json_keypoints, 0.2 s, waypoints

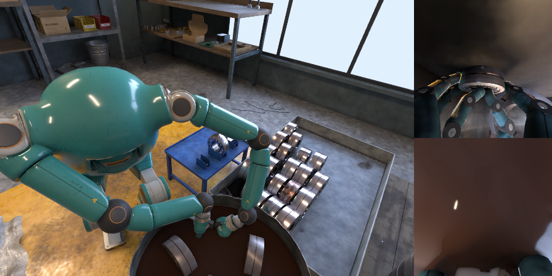R 358 228 224, 0 -1 -100, -67 74 0, 3, tips 0 -11 144, 12 9 146, -12 10 146. L 361 238 209, -31 -63 -71, 90 -44 -1, 72, tips 0 43 145, 12 -45 146, -12 -46 147. Base. Camera 773 -31 1114, -68 42 -60, 50 87 5
{"right": {"points": [357.6, 228.7, 343.8, 365.4, 219.1, 223.9, 349.6, 236.5, 223.8], "thumb": [0.0, -10.8, 144.3], "index": [11.5, 9.2, 146.0], "middle": [-11.5, 10.3, 146.0]}, "left": {"points": [398.6, 313.9, 294.2, 402.7, 218.2, 208.6, 320.1, 258.1, 209.1], "thumb": [0.0, 43.3, 145.2], "index": [11.5, -44.7, 146.4], "middle": [-11.5, -46.3, 146.9]}, "base": [0.0, 0.0, 0.000]}

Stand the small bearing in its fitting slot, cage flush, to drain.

{"right": {"points": [358.3, 227.3, 335.8, 390.3, 217.6, 215.8, 326.5, 237.2, 215.8], "thumb": [0.0, -36.9, 150.5], "index": [11.5, 18.6, 148.9], "middle": [-11.5, 34.9, 150.6]}, "left": {"points": [399.2, 313.2, 293.9, 396.4, 219.8, 209.3, 326.9, 253.4, 209.7], "thumb": [0.0, -3.1, 129.3], "index": [11.5, -5.4, 137.6], "middle": [-11.5, -6.6, 137.6]}}
